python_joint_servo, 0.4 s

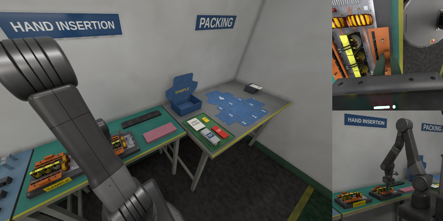R joints -15 30 117 0 33 106, 394 25 72, 0 0 -100, -100 1 0, 11. Torso joints 447. Base. Camera -96 -45 701, 67 -41 -62, -52 -85 0
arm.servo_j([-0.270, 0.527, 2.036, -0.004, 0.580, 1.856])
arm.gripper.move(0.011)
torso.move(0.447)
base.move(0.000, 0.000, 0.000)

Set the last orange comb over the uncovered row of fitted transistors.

arm.servo_j([-0.272, 0.543, 2.038, -0.004, 0.561, 1.858])
arm.gripper.move(0.000)
